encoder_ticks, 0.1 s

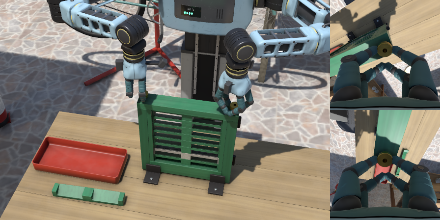R joints 93 44 -84 108 -85 98 -128, 446 -148 1105, 0 0 -100, 98 22 0, 23, tips 19 -20 130, 19 19 131, -19 7 127, -19 -5 127. L joints 94 41 -85 103 -85 97 129, 461 135 1106, 0 -1 -100, 42 91 0, 23, tips 19 19 131, 19 -20 131, -19 -5 127, -19 6 127. Torso joints 782. Base. Camera 1393 150 1987, -70 -16 -69, -21 98 -2
3108,2548,1096,3273,1078,3159,587,23,19,-20,130,19,19,131,-19,7,127,-19,-5,127,3118,2509,1084,3225,1078,3146,3513,23,19,19,131,19,-20,131,-19,-5,127,-19,6,127,782,0,0,2048

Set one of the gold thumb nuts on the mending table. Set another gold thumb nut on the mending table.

3108,2535,1100,3253,1072,3159,256,8,19,-4,125,19,-5,120,-19,-3,123,-19,5,121,3126,2524,1078,3224,1082,3146,3833,9,19,3,125,19,4,121,-19,5,122,-19,-4,122,781,0,0,2048
